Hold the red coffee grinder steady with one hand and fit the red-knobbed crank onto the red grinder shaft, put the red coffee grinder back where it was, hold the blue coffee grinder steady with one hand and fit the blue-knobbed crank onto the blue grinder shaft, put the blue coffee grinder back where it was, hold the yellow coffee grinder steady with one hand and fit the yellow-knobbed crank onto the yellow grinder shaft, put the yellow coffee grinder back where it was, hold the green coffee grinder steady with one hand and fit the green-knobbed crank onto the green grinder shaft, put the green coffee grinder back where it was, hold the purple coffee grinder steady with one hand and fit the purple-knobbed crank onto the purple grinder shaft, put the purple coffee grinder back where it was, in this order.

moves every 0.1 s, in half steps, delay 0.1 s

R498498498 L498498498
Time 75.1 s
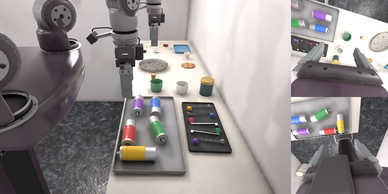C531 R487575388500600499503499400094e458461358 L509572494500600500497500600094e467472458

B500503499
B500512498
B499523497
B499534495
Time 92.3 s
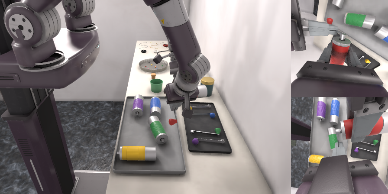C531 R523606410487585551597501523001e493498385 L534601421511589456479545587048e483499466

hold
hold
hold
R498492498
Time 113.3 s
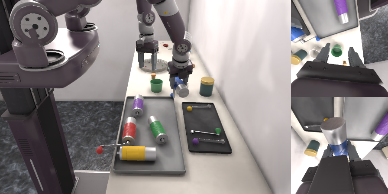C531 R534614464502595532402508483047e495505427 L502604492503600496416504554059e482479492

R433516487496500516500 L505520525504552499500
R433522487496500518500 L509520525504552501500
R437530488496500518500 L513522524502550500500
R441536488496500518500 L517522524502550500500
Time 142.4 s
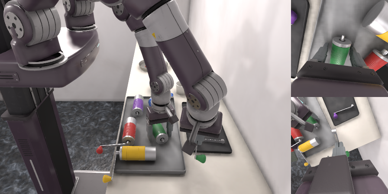C531 R536607367512591539595500470001e486503365 L513641411500600500403500474069e486525437

hold
L498498502500500500460
L498498502500500500460
L498500500500500500460
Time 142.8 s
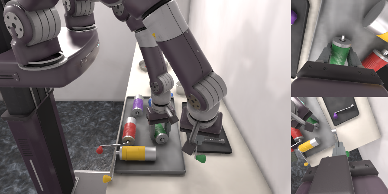C531 R536607367512591540595500470001e486503365 L513641411500600500403500474048e486525437

L498500502500500500490
L498500502500500500490
L498500502500500500490
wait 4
L498486502
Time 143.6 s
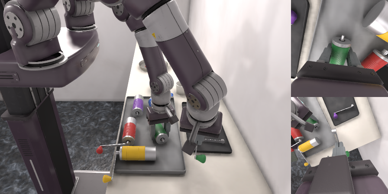C531 R536607367512591539595500470001e486503365 L513641411500600500403500474048e486525437

L498468502
L500438500
L498414502498498500500
R497496506 L498396504494490503500
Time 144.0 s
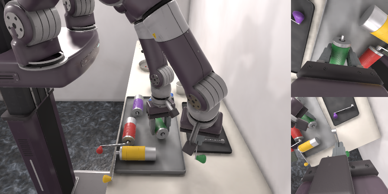C531 R536607367512591540595500470001e486503365 L513632411500600500403500474048e485518437

R496496514 L499392510487478506500
R493498539 L500398514478460513500
R491498567 L501412520469444520500
R488498597 L501434524464436528500
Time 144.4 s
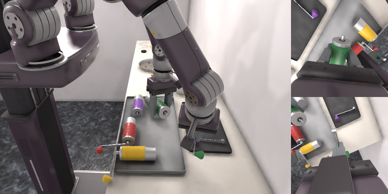C531 R535607372512591539595500470001e486502368 L513611413495599486412489454048e484499445

R485496615 L503454527461432533500
R483496615 L503472525463434538500
R483496603 L503484521467440540500
R478498578 L502490516473454537500
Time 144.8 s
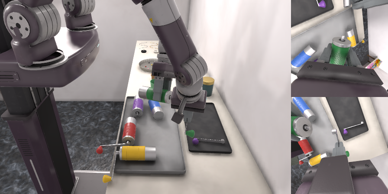C531 R533607396512591539595500470001e486497380 L514603418486589456450455426048e487493459

R473498555 L502494514480466528500
R470498532 L501496510488480517500
R470498516 L498496504495490509500
R477498507
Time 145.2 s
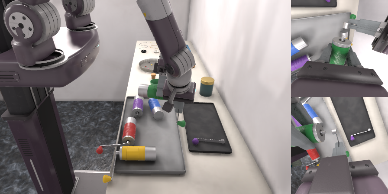C531 R528606406512591539595500470001e484495388 L514602421482579441476439425048e492496466

R483498506
hold
hold
hold
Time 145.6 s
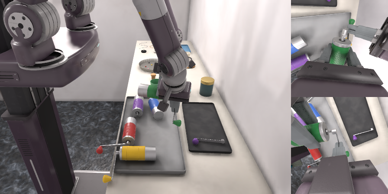C531 R525607407512591539595500470001e482494388 L514602420482579441477438425048e492497467

hold
hold
R496498501
hold
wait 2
